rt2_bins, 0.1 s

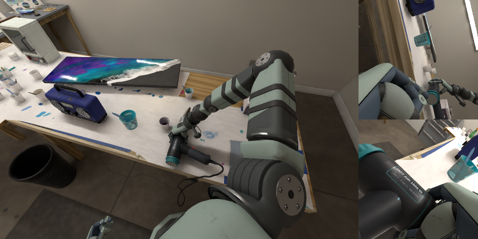R 397 -298 904, -20 12 -97, 74 67 -6, 59, tips 15 5 104, 18 82 106, 3 71 105, -12 67 104. L 281 88 954, -7 -91 42, -86 27 44, 0, tips 18 -37 68, 14 -40 105, 5 -37 62, -9 -34 55. Base. Head -38 52. Camera 101 -88 1556, 49 -36 -79, -62 -79 -2

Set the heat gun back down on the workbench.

0 128 128 128 128 128 128 116 128 128 128 128 128 128 128 128 128 128 128 128 128 128 128 128 128 128 255 128 128 128 128 128 128 128 128 128 128 128 128 128 128 128 128 128
